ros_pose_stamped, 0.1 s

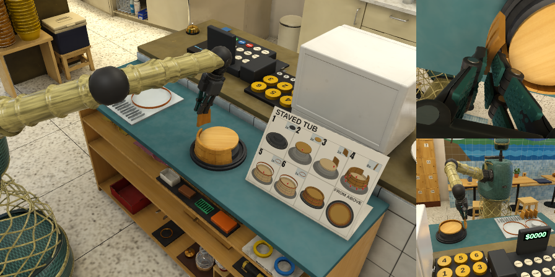R 755 -619 159, -25 20 -95, -29 -95 -12, 10. Camera -227 -1496 1052, 59 51 -62, 65 -76 0
pose: {position: {x: 0.7554, y: -0.6195, z: 0.1594}, orientation: {x: -0.978, y: 0.135, z: 0.138, w: 0.081}}
gripper: {position: 0.0095}

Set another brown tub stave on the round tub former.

pose: {position: {x: 0.7533, y: -0.6237, z: 0.1506}, orientation: {x: -0.978, y: 0.131, z: 0.139, w: 0.081}}
gripper: {position: 0.0000}
